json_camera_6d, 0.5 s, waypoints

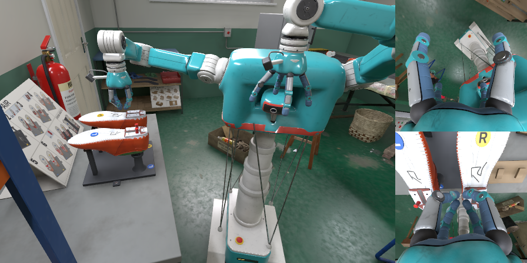R -270 -94 762, -2 86 51, 53 -42 74, 12, tips 0 -13 123, 13 0 123, 0 13 123, -13 0 123. L 223 -85 567, -2 86 51, -99 -10 12, 126, tips 0 73 123, 73 0 123, 0 -73 123, -73 0 123. Base. Camera 535, 2 -86 -51
{"right": {"position": [-0.270, -0.094, 0.762], "rotation": [-0.847, -0.287, 0.448, 0.532, -0.419, 0.736], "gripper": 0.012, "thumb": [0.000, -0.013, 0.123], "index": [0.013, 0.000, 0.123], "middle": [0.000, 0.013, 0.123], "ring": [-0.013, 0.000, 0.123]}, "left": {"position": [0.223, -0.085, 0.567], "rotation": [-0.156, 0.498, -0.853, -0.988, -0.100, 0.122], "gripper": 0.126, "thumb": [0.000, 0.073, 0.123], "index": [0.073, 0.000, 0.123], "middle": [0.000, -0.073, 0.123], "ring": [-0.073, 0.000, 0.123]}, "base": [0.000, 0.000, 0.000]}

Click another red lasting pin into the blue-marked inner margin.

{"right": {"position": [-0.385, -0.127, 0.902], "rotation": [-0.799, -0.323, 0.507, 0.601, -0.396, 0.694], "gripper": 0.013, "thumb": [0.000, -0.012, 0.123], "index": [0.013, 0.000, 0.123], "middle": [0.000, 0.014, 0.123], "ring": [-0.013, 0.000, 0.123]}, "left": {"position": [0.223, -0.084, 0.567], "rotation": [-0.155, 0.498, -0.853, -0.988, -0.099, 0.122], "gripper": 0.126, "thumb": [0.000, 0.073, 0.123], "index": [0.073, 0.000, 0.123], "middle": [0.000, -0.073, 0.123], "ring": [-0.073, 0.000, 0.123]}, "base": [0.000, 0.000, 0.000]}
